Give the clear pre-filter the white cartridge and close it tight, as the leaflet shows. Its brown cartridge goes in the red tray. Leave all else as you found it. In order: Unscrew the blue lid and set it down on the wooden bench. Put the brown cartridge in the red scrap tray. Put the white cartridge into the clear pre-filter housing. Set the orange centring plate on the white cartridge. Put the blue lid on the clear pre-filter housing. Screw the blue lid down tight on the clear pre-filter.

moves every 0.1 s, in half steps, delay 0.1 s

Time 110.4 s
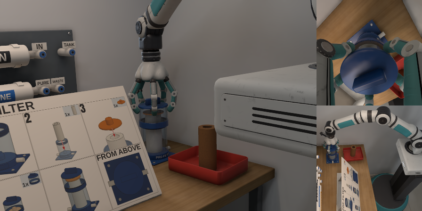C512 R493558539500600500565500424091t500447647i550483647m532543646r469544647l449483647e537449458

R502498498500484500500t500495500i504499500m502504500r497504500l496498500
R502498498500468500500t500493500i507498500m504506500r496505500l493498500
R502498498500438500500t500495500i506498500m503504500r498503500l495499500
R502498498500412500500t500498500i503499500l498500500
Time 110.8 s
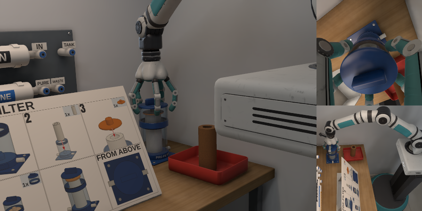C512 R493557538500600500578500438101t500441647i555482647m534547647r466547647l445482647e537449458

R502498498500402500500
R500498498500400500500
R500498498500398500500
R502498500500398500500
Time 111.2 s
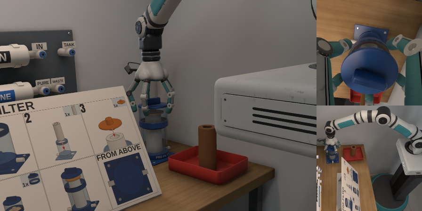C512 R493557538500600500600500508102t500441647i556482647m535548647r465548647l444482647e537449458

R502498500500400500500
R502498498500400500500
R502498498500398500500
R502498498500398500500
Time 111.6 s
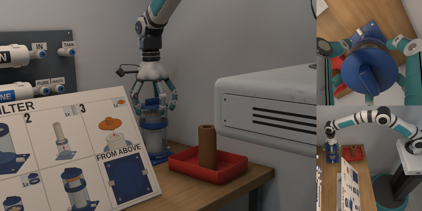C512 R493557538500600500566500575102t500441647i556482647m535548647r465548647l444482647e537449458

R502498498500400500500
R502498498500400500500
R502498498498398500500
R502498498498398500500
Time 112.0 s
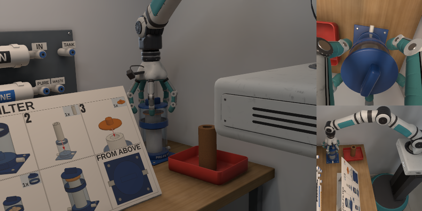C512 R493557538500600500494500600102t500441647i556482647m535548647r465548647l444482647e537448458

R502498500500400500500
R502498500502400500500
R502498498500398500500
R502498498500398500500
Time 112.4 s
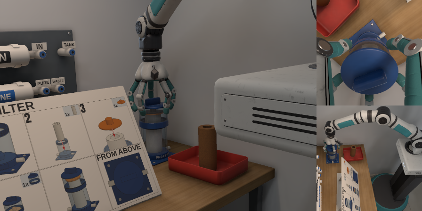C512 R493558539500600500426500567102t500441647i556482647m535548647r465548647l444482647e537449458

R502498498500400500500
R502498498500400500500
R502498498500398500500
R502498498500402500500
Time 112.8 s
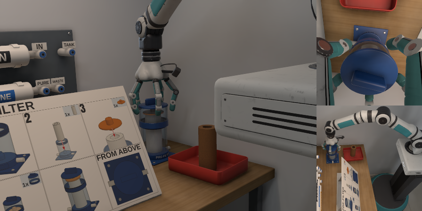C512 R493558538500600500400500496102t500441647i556482647m535548647r465548647l444482647e537449458

R502498498500420500500
R500498498500442500500
R500498500500470500500
hold
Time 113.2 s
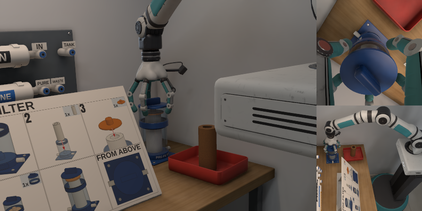C512 R493558538500600500416500445102t500441647i556482647m535548647r465548647l444482647e537449458

R504498498
hold
Rt500502500i498501500m499499500r501499500l502500500
Rt500505500i495502500m497496500r503496500l505501500
R500498498500502500500t500508500i492503500m495493500r505493500l508503500
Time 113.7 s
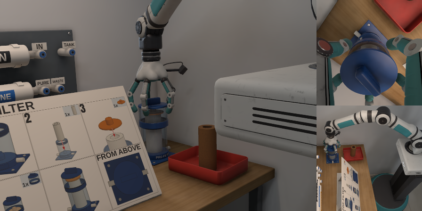C512 R493558538500600500417500444102t500441647i556482647m535548647r466547647l444482647e537449458

R500498498500504500500t500510500i490503500m494491500r506491500l510503500
R502498498500510500500t500503500i496501500m498497500r502497500l504501500
R502498498500526500500t500512498i484505497m490487497r510486497l517505497
R502498498500548500500t500522494i470510491m482476491r518474491l530510491
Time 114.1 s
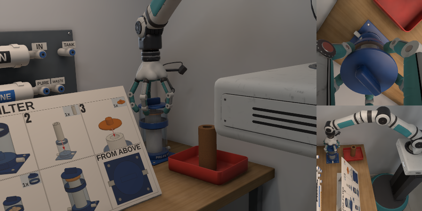C512 R493558539500600500415500448089t500447647i550484647m531542647r469543647l450484647e537449458

R502498498500572500500t500528491i464512486m478470487r522469486l537512486
R502498498500590500500t500527492
R502496498502600500500i465510487l536511487
R502496498502602500500t500526492
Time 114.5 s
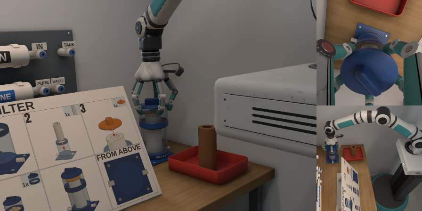C512 R493558539500600499400500496086t500449646i548485646m530541646r470542646l451485646e537449458

R502496498500600500500r521469487
R502496498500600500500
R502496498500600500500
R502496498500600500500
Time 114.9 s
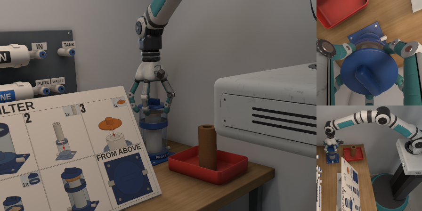C512 R493558539500600500426500567086t500449646i549485646m530541646r471542646l451485646e537449458

R502496498502602500500
R502496498502602500500
R502496498500600500500
R502496498500600500500
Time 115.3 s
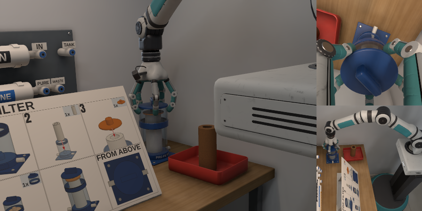C512 R493558539500600500493500600086t500449646i549485646m530541646r471542647l451485646e537449458

R502496498500600500500
R502496498500600500500
R502496498500598500500
R502496498500588500500
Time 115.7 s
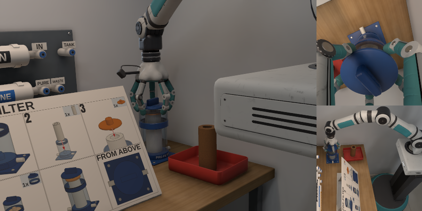C512 R493558539500600500564500577086t500449646i549485646m530541646r471542646l451485646e537449458

R502496498500578500500
R502496498500566500500
R502496498500554500500
R502496498500544500500
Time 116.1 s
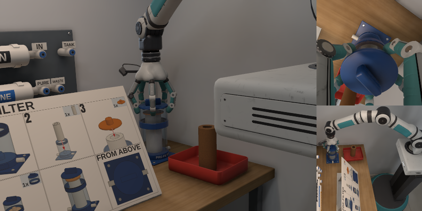C512 R493558539500600500596500527086t500449646i549485646m530541646r471542646l451485646e537449458

R502496498500538500500r520469486l536509487
R502496498500530500500
R502496498500526500500m477472488r519468487
R502496498500524500500
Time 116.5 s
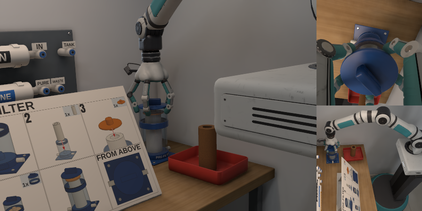C512 R493558539500600500600500499086t500449646i549484646m531540646r471542646l451485646e537449458

R502496498500522500500
R502496498500518500500
R502496498500512500500
R502496498500510500500i465512487r517468487l536507487
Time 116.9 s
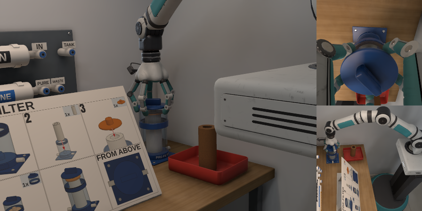C512 R493558539500600500599500485086t500449646i548484646m531540646r471542646l451485646e537449458

R502496498500512500500
R502496498500512500500
R502496498498512500500
R502496498498512500500
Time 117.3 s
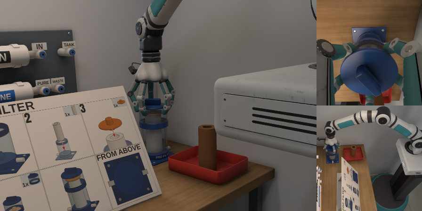C512 R493558539500600500598500479086t500449646i548484646m531540646r471542646l451485646e537449458

R502496498500512500500i465513487m475473488r517467487l536506487
R502496498500512500500
R502496498500514500500i466515487m474474488r515466487l537504487
R502496498500514500500
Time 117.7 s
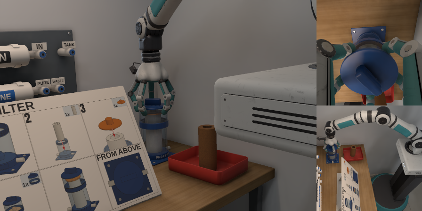C512 R493558539500600500597500475086t500449646i548482646m532539646r473543646l451486646e537449458

R502496498500514500500i467517487m472476488r513465487l538502487
R502498498500500500500
Ri467519487m471477488r512464487l538500487
hold
